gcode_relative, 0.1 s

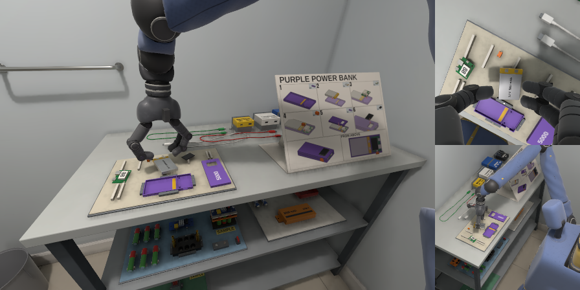R 589 35 55, 2 11 -99, 41 -91 -9, 49, tips 0 -37 160, 15 35 161, -15 35 161. Base. Head -14 28. Camera 142 -25 313, 86 -21 -47, -24 -97 0

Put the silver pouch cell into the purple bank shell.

G91 G1 X-0.4 Y-1.4 Z-6.0
